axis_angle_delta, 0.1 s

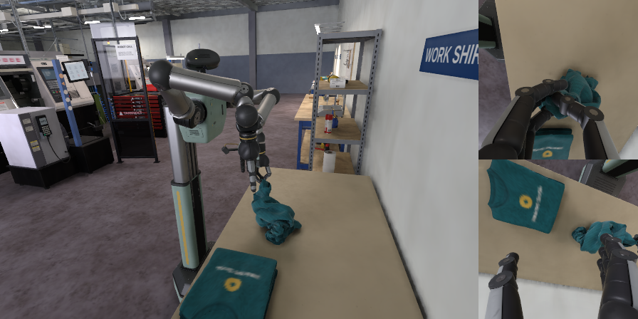R 457 -493 418, 2 7 -100, -37 93 6, 126, tips 0 -75 145, 23 74 147, 0 74 147, -23 74 147. L 420 -123 223, 12 0 -99, 99 1 12, 0, tips 0 -1 139, 23 5 140, 0 -17 148, -23 2 141. Base. Camera 686 -1312 822, -29 88 -36, 95 30 -3

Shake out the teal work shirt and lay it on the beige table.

right position: 0.4 0.5 0.1; rotation: 0.40 -0.20 0.89 5.0
left position: 1.2 1.5 4.5; rotation: 0.01 -1.00 0.00 4.2; thumb: 0.0 -1.6 -1.1; index: 0.0 0.1 0.0; middle: 0.0 2.4 -0.9; ring: 0.0 0.5 -0.1
